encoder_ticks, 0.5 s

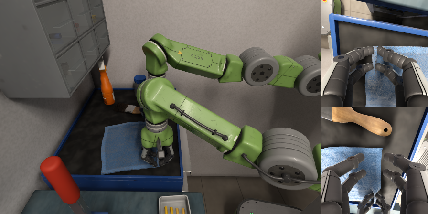R joints -10 56 32 18 135 127 -54, 705 -91 64, 7 1 -100, -94 -33 -7, 35, tips 18 -26 146, 18 25 146, -18 25 146, -18 -25 146. L joints -12 43 29 39 123 144 -25, 655 72 15, 0 0 -100, 94 34 0, 1, tips 19 10 145, 18 -8 144, -18 -8 144, -18 9 144. Torso joints 636. Camera 561 414 502, 18 -77 -61, -98 -22 -1
1936,2681,2417,2252,3580,3494,1429,35,18,-26,146,18,25,146,-18,25,146,-18,-25,146,1908,2538,2377,2496,3447,3688,1764,1,19,10,145,18,-8,144,-18,-8,144,-18,9,144,636

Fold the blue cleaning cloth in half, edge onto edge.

1930,2684,2361,2274,3609,3446,1465,35,18,-26,147,18,25,146,-18,25,146,-18,-26,146,1907,2539,2375,2495,3448,3687,1765,0,18,-3,138,18,10,135,-18,10,135,-18,-9,135,636
